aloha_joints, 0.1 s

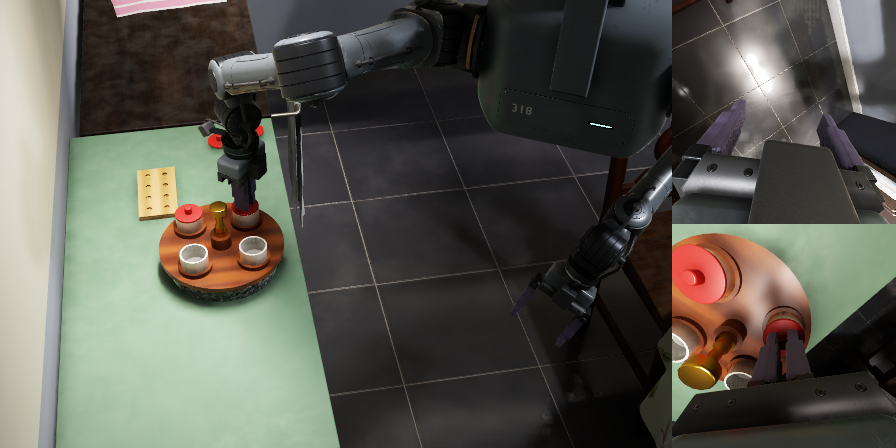R joints 109 15 112 123 58 1 54, 207 -556 966, 0 0 -100, -99 15 0, 12. L joints -52 5 -25 127 -1 -55 11, 161 34 789, 26 -38 -89, -15 -92 35, 94. Torso joints 469. Base. Camera 1464 86 2193, -69 -25 -68, -34 94 0
[-0.902, 0.079, -0.439, 2.217, -0.009, -0.963, 0.188, 1.00, 1.897, 0.256, 1.961, 2.149, 1.011, 0.019, 0.946, 0.13, 0.469, 0.000, 0.000, 0.000]

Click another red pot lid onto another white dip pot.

[-0.904, 0.081, -0.434, 2.220, -0.015, -0.963, 0.192, 1.00, 1.882, 0.263, 1.982, 2.143, 1.003, 0.002, 0.950, 0.00, 0.468, 0.000, 0.000, 0.000]
